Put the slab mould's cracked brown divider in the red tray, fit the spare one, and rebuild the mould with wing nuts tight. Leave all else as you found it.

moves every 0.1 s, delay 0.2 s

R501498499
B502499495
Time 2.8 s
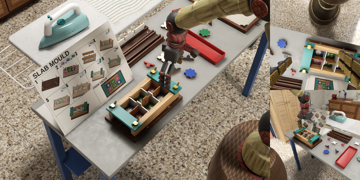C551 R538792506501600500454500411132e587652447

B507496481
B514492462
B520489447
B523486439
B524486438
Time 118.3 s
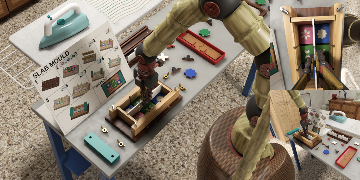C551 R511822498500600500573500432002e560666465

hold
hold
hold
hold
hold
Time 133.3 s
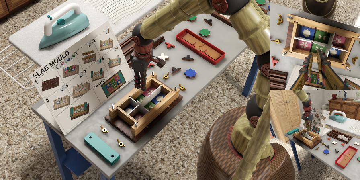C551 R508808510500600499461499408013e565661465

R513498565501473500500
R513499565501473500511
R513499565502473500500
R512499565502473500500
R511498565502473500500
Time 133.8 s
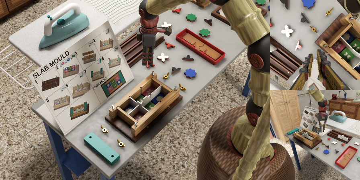C551 R515808547500600499514499401013e565670486

R511498565501473500500
R511499564501473500500
R510499563502473500500
R509501555502476501500
R507504543502480501500
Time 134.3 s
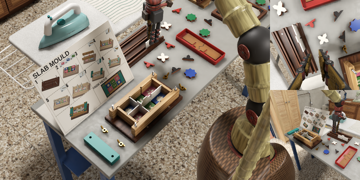C551 R520808582500600499559499419024e565683505

R504511527501487500500
R501516513
R500515503
hold
hold
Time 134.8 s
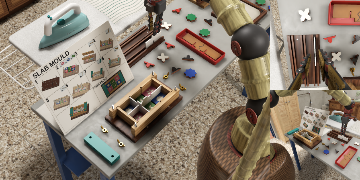C551 R522814596500600499574499432024e565693515

hold
R500499499501500500500
hold
R500501499
R500506498
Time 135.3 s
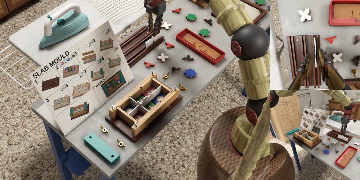C551 R522815596500600500574500432024e565693514

R501511498
R501513498
R500511499500500500476
R500506498
hold
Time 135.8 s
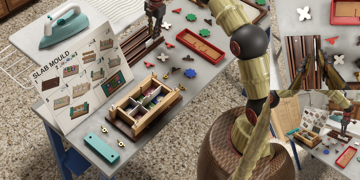C551 R522820596500600500574500432024e564696516

hold
hold
hold
hold
hold
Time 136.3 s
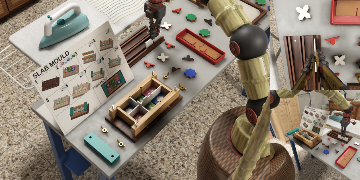C551 R522821596500600500574500432003e564696516

hold
hold
R500496499
R500488499
R500478499
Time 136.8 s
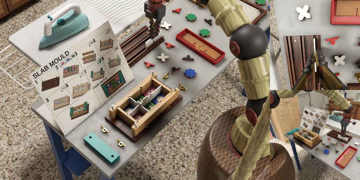C551 R522821596500600500574500432003e564696516

R500466498
R501459496
R500455492500501500500
R499460483500505500500
R498472467500515500500
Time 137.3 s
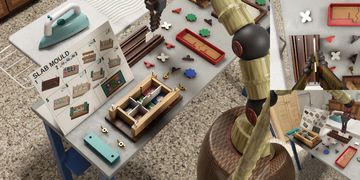C551 R523807595500600500574500432002e566689513

R497484451499525500500
R496492439499532500500
R496494433499535500500
R496496429498535500500
R496496429498535500500
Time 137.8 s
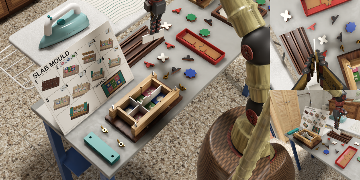C551 R521797573500600501542501409002e569674498

R496497430498534500500
R496498431499534500500
R497499430498534500500
R497499431498534500500
R496499433498533500500
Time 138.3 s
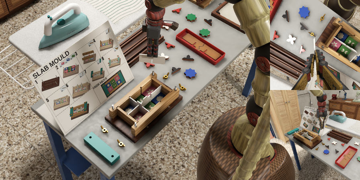C551 R519796533500600501475501403002e573659472

R496500440498530500500
R498506455499523500500
R499512471499515500500
R500518486498507500500
R500518496
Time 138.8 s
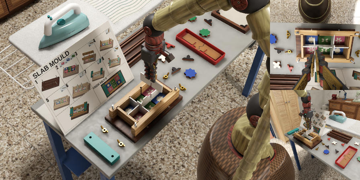C551 R518799506500600501434501425002e575655459

R501510500
hold
R502497499501500501500
hold
R501499500
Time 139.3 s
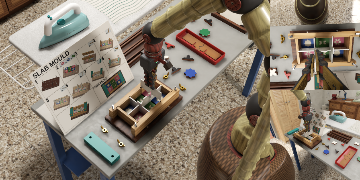C551 R517804504500600500432500426002e573657460

R501500500
R501501499
R501501497
R502501498
R502502499
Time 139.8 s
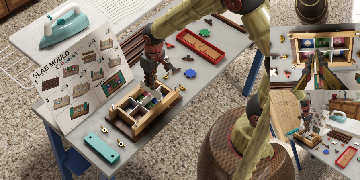C551 R517804504500600500432500426002e573657460

R502502500
R501503500
R501503500
R501504500
R502504499
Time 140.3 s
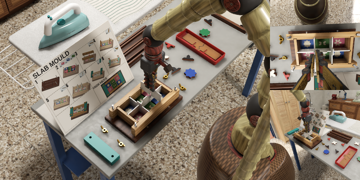C551 R517806504500600500432500426002e572658461

R502504500
R501504500
R501504500
R501505500
R502505499
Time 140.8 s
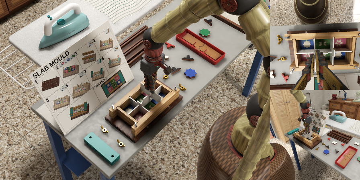C551 R517809504500600500433500426002e570659462

R502504499
R502504500
R501505500
R501505500
R501504500
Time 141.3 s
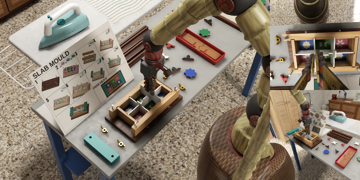C551 R517812504500600500433500426002e569660463

R502504500
R502504500
R502504500
R501504500
R501505499
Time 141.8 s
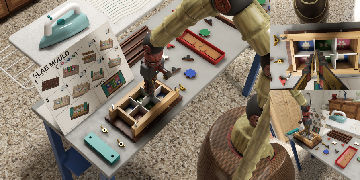C551 R517816504500600500433500426002e567662465

R501504499
R502502500
R502500500
hold
hold
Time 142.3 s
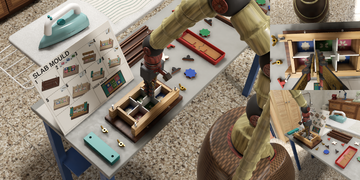C551 R517818504500600500433500426002e566663466

R501499500
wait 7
R501498500500500500510
R501498500500500500507
hold
hold
hold
R502499500
R502498500
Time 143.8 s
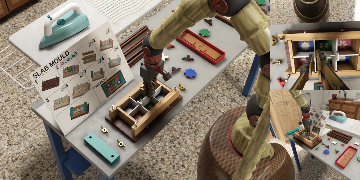C551 R517818504500600500433500426013e566663466

R502488500
R501477499500500500540
R498474496500500500540
R493479490500500500540
R480487477500500500540
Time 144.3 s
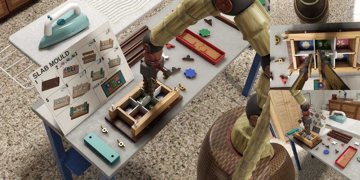C551 R517812503500600500433500426013e568661464

R468494464499500500540
R459498454499500500539
R456499450
R455499448
R456499448
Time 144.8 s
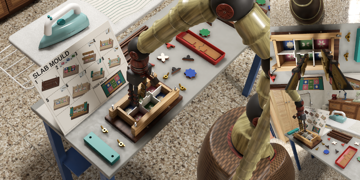C551 R500808484501600501432501426049e563660454

R455499448
R455499449
R458500452
R463504457
R473514468
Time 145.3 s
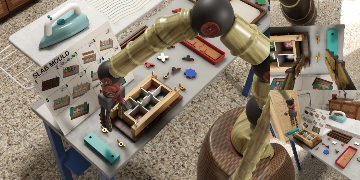C551 R478808460501600501432501426062e552664446

R483525480
R493531492
R499530498
R501519500
R502506500
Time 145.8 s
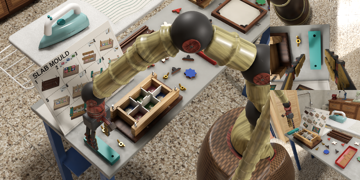C551 R467819448501600501432501426062e539672440

hold
hold
hold
hold
R501508501
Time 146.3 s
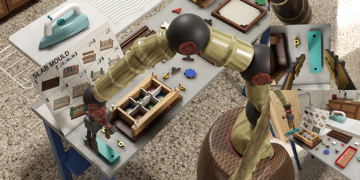C551 R468823448500600500432500426062e537674441

R501517501
R502521501
R501517500500500500460
R502510500500500500460
R502502500500500501460
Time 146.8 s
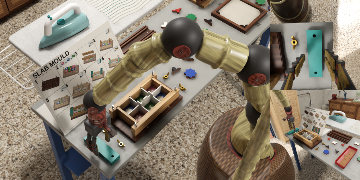C551 R467830448500600500433500426062e534678441

hold
R502497500500500500460
R501498500500500500460
R500498500500500500490
R501498500500500500490
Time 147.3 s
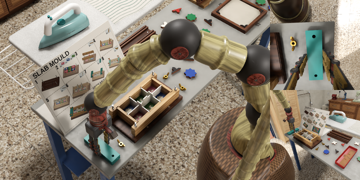C551 R468832448500600500433500426045e533680441

R502498500500500500490
hold
R502496500
R501487500
R501474500
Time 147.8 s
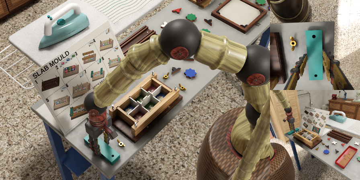C551 R468832448500600500433500426045e533680441

R501458500
R503449500
R504452504
R509463510
R517478520
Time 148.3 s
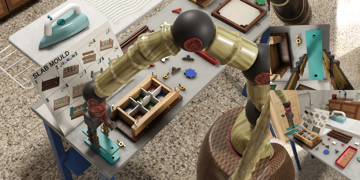C551 R468814448499600500433500426045e541671440

R524487530
R533494539
R537496544
R535498540
R529500532
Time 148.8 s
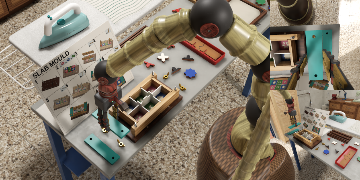C551 R479806463500600499432499426045e552663445

R519505521
R510510511
R504507504
hold
hold
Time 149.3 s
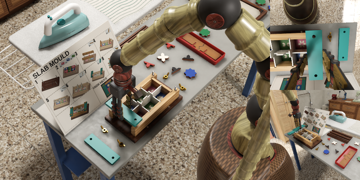C551 R490809475500600500432500426045e556662451

hold
R502499500
hold
R501500500
R501501499500501500500
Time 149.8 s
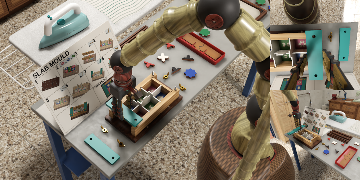C551 R490809475500600500432500426045e556662451

R502502499
R502502500
R502502500
R501502500
R501503500
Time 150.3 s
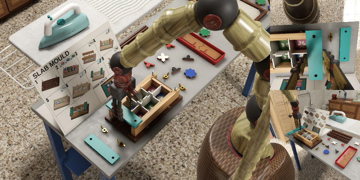C551 R490811475500600500432500427045e556663452

R501503500
R502504500
R502503500
R502504500
R501504500
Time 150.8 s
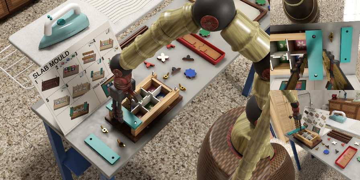C551 R490814475501600500432500427045e554664452

R501504500
R501503500
R501503500
R501502500
hold
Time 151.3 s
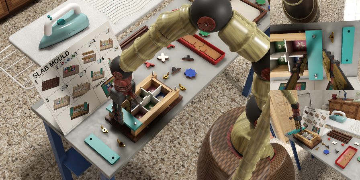C551 R490817475500600500432500427045e552666453

hold
R501498500
hold
hold
hold
R501499500500500500513
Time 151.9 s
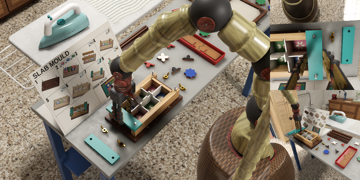C551 R489817475500600500432500427045e552666453

hold
hold
hold
R502498500
hold
R502495500
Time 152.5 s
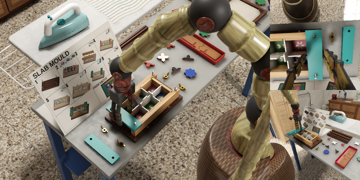C551 R489817475500600500432500427058e552666453

R502487500
R501478499500500501504
R499477496
R494481490500500500500
R484490478
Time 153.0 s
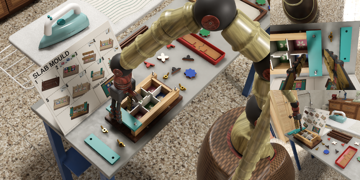C551 R489810474499600500432500427058e556663451

R472495466
R465498456
R464499454500499500500
R471505460
R479513471
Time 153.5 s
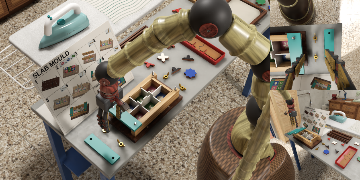C551 R476808459500600501432501427062e551664445

R488525484
R495533493
R500534498
R501527499
R502514500
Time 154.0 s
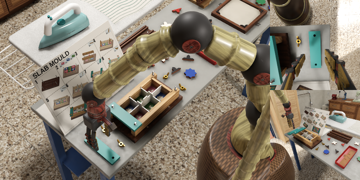C551 R468822448501600501432501426062e537674440

hold
hold
hold
hold
R500500500
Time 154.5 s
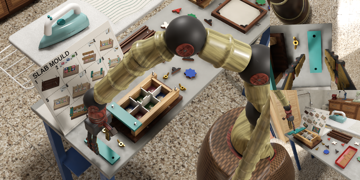C551 R468826448500600500432500426062e536676441

R501508500
R502516501
R503520501
R501517501500499501460
R501509500500499501460
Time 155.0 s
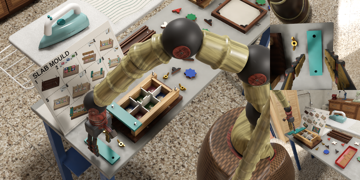C551 R468831448501600500432501426062e534678441

R502502500500500500460
hold
R501498500
hold
hold
hold
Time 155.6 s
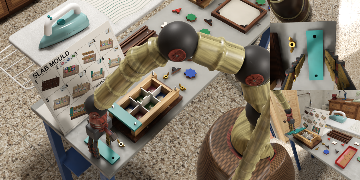C551 R468835448500600500433500426062e531682441

R502498500500500500460
R501498500500500500460
R501499500500500500490
R501499500500500501490
R501499500500500501490
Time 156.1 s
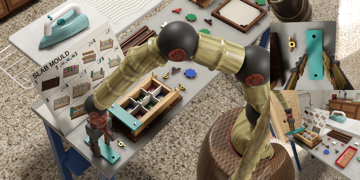C551 R468834448500600500433500426045e531681441

hold
R501497500500500500500
R501485500
R502470500
R502452500
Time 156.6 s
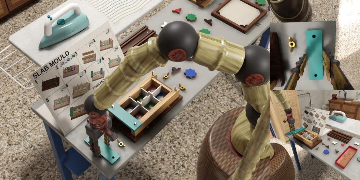C551 R468834448500600500433500426045e531681441

R503443501
R505447504
R510459510
R520477522
R529487533
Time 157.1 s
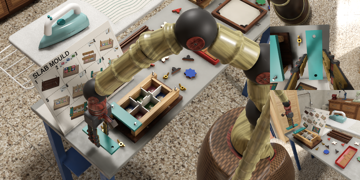C551 R469811449499600500433500426045e545667441

R540495543
R544496548
R547498550
R546498550
R546498551
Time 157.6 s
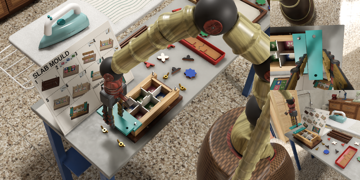C551 R484806467500600499433499426045e556662448

R546498551
R547499551
R547499551501501500500
R547499551
R546498550
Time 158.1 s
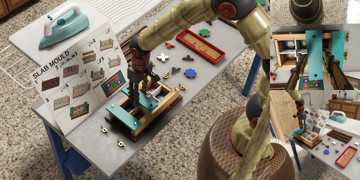C551 R507806493499600499433499426045e568658457

R541498545
R534500538
R523505525
R513510514
R505508505
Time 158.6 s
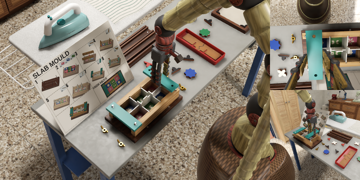C551 R530806518499600499432498426045e577659468

hold
hold
hold
hold
hold
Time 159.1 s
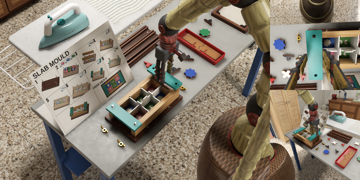C551 R532809521500600500432500426045e576660469

R501500500
R501501499
R501502499
R501502499
R501502500
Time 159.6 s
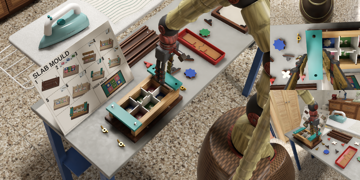C551 R532810521500600500432500426045e576660470

R501502500
R501503500
R501503499
R501504499501500500500
R501504500
